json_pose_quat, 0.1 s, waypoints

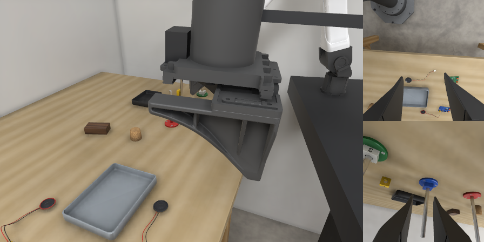R 488 -245 56, 65 13 -75, -26 97 -5, 34. L 328 279 213, 5 0 -100, 2 100 0, 68. Camera 353 502 366, 20 -85 -49, -98 -22 -2
{"right": {"position": [0.488, -0.245, 0.056], "rotation": [0.354, -0.130, 0.926, 0.021], "gripper": 0.034}, "left": {"position": [0.328, 0.279, 0.213], "rotation": [0.023, 0.012, 1.000, 0.000], "gripper": 0.068}}

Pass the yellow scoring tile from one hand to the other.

{"right": {"position": [0.499, -0.271, 0.078], "rotation": [0.291, -0.257, 0.922, 0.018], "gripper": 0.031}, "left": {"position": [0.388, 0.214, 0.195], "rotation": [0.115, 0.082, 0.989, -0.044], "gripper": 0.059}}
